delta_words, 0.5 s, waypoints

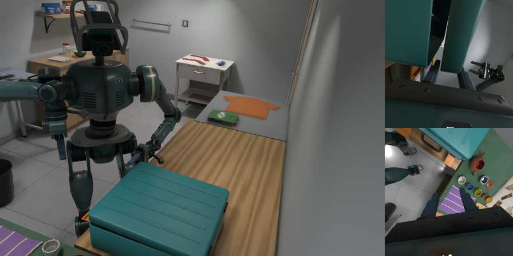R -389 527 799, 6 99 -10, 43 -11 -90, 50. L -203 715 1008, -34 0 -94, 1 -100 -1, 42. Base. Camera 1646, 4 45 89, 100 -9 0

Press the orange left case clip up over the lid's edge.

R right 0 L down 10 tipaway 0 B500500500
